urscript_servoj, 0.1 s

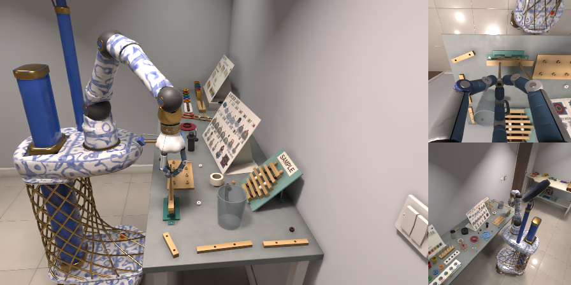R joints 51 28 0 90 0 63 -111, 367 -385 187, -1 -1 -100, 49 87 -1, 12, tips 0 -14 146, 13 7 146, -12 7 145. Torso joints 573. Base. Camera 371 -1182 701, 15 88 -45, 99 -14 5
servoj([0.8896, 0.4814, -0.0060, 1.5663, -0.0065, 1.0927, -1.9455])
rq_move(233)
set_thumb([0.000, -0.014, 0.146])
set_index([0.013, 0.007, 0.146])
set_middle([-0.012, 0.007, 0.145])
set_torso([0.573])
set_base([0.000, 0.000, 0.0000])

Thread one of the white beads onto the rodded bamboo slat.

servoj([0.8898, 0.4968, -0.0058, 1.5835, -0.0065, 1.0602, -1.9451])
rq_move(255)
set_thumb([0.000, -0.008, 0.143])
set_index([0.004, 0.003, 0.141])
set_middle([-0.004, 0.001, 0.140])
set_base([0.000, 0.000, 0.0001])
